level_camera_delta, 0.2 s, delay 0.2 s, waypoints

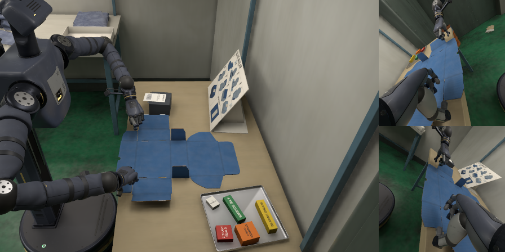R -213 971 807, 5 99 16, 29 -17 94, 29, tips 16 16 107, 16 78 107, 6 44 74, -10 40 66, -21 40 60. L -231 970 1171, 7 99 -16, -39 17 90, 29, tips 16 -16 107, 16 -78 107, 6 -43 74, -10 -41 66, -21 -39 60. Base. Camera 1780, 3 63 78, 100 -4 0

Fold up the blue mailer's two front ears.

R497505499500499500501t500499500i500500501m500500500r500500500l500500500 L496506501500501501501t500500500i500500500m500500500r500500499l500500500 B500500500
